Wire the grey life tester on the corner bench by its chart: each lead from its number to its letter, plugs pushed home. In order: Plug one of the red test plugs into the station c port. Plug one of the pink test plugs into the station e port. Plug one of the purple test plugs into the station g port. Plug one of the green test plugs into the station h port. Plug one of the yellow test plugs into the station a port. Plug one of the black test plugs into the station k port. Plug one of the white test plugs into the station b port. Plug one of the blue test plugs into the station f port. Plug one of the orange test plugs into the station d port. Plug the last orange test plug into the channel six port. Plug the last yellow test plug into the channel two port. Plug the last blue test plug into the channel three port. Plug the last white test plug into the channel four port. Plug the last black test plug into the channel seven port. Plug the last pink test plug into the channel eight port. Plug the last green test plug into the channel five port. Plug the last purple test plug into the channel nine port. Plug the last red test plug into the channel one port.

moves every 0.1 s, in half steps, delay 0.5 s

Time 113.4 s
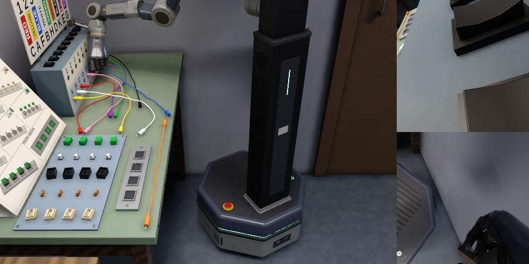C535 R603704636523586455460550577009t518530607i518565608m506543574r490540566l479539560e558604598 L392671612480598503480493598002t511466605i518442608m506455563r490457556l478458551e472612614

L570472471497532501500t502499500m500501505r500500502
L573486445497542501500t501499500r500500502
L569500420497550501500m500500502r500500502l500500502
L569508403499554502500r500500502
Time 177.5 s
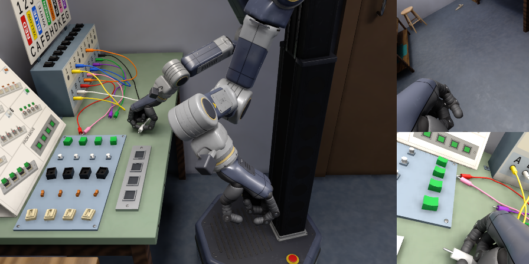C535 R450679520492597479407500536001t518535606i518556608m507544565r490541558l479540553e548621561 L521639377491597478401493508010t518471606i518435607m506457574r490460566l478461559e519619459

R496468608499538497500
R496468608498538496500t501507497i502491496
R493468609498540496500t501506497i502492496r500501500
R487466608498540496500i501493496
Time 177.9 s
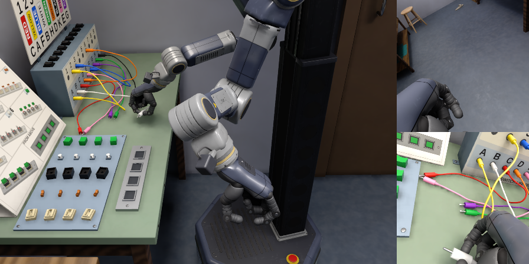C535 R450673537490597479417503556001t518535606i518557608m507545563r490542556l478541551e553618557 L521639377491597478401493508010t518471606i518435607m506457574r490460566l478461559e519619459

R474464602497542498500
R448458588495546497500
R422454568495548497500
R406454548497546498500i502492495
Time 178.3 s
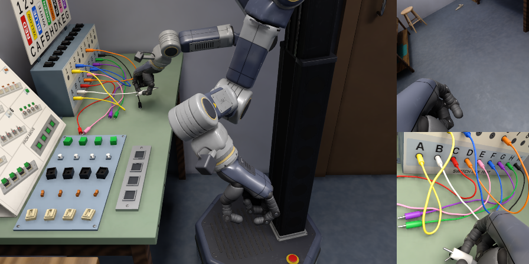C535 R448666561487597481436506577001t518535606i519557608m507545563r490543556l478542551e551619556 L521639377491597478401493508010t518471606i518435607m506457574r490460566l478461559e519619459

R400456530497540498500t501509496i502490494
R408460519497534498500t501510495i502489493
R423466514497528498500t501512494i502487492
R433482508497522501500t501513493i503486491
